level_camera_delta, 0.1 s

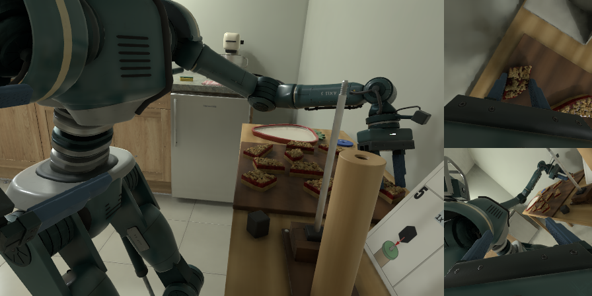R -153 93 257, 43 0 90, 72 60 -34, 110. L 390 273 575, 9 90 -43, -98 1 -20, 45. Base. Camera 314, 2 34 94, 100 -5 0

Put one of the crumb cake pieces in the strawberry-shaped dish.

L500500500500500500495 B500500500
